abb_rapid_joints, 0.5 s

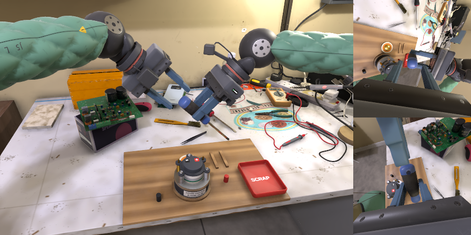R joints 110 64 -104 112 118 -52 -28, 754 -244 937, 24 63 -74, 93 -36 -1, 33. L joints 108 19 -101 86 -36 58 32, 772 -196 987, -26 -66 -71, -25 -66 71, 50. Torso joints 453. Camera 342 65 1261, 71 -43 -56, -52 -86 1
T_ROB_R: MoveAbsJ [110.2,63.9,-104.0,112.1,117.8,-51.9,-27.8], vmax, fine, tool0;
T_ROB_R: g_MoveTo 32.6;
T_ROB_L: MoveAbsJ [108.1,18.7,-100.7,85.6,-35.8,58.1,31.7], vmax, fine, tool0;
T_ROB_L: g_MoveTo 50.1;
Set_torso [453.3];

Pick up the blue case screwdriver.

T_ROB_R: g_MoveTo 0.1;
T_ROB_L: MoveAbsJ [107.0,17.1,-101.3,86.2,-36.8,55.6,32.4], vmax, fine, tool0;
